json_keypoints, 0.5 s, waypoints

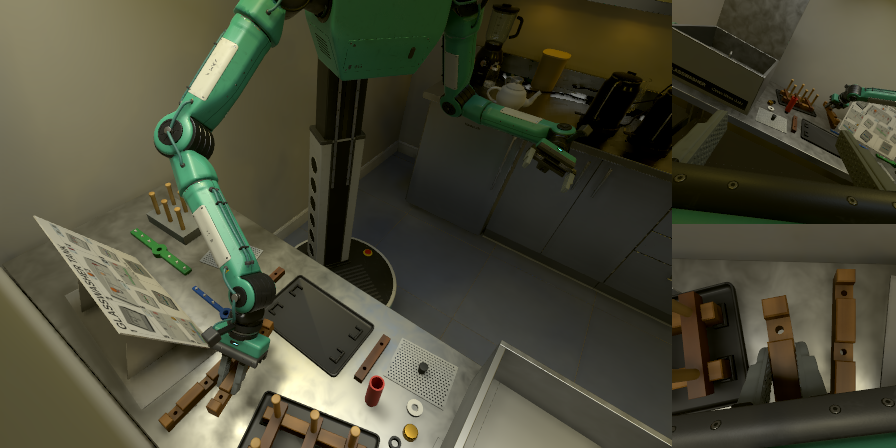R 613 -550 83, 38 -40 -83, -72 -70 0, 24. L 466 360 317, 57 -82 -11, -77 -57 29, 110. Base. Camera 977 -519 848, -66 33 -68, 39 92 7
{"right": {"points": [566.9, -501.9, 183.2, 628.7, -534.8, 83.3, 597.4, -565.1, 83.4]}, "left": {"points": [398.5, 458.5, 329.7, 416.5, 323.3, 336.1, 516.4, 397.4, 298.1]}, "base": [0.0, 0.0, 0.000]}

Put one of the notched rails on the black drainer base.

{"right": {"points": [518.3, -414.9, 186.7, 585.3, -419.3, 86.8, 581.2, -438.9, 86.9]}, "left": {"points": [398.4, 458.5, 329.7, 416.4, 323.3, 336.1, 516.3, 397.4, 298.2]}}
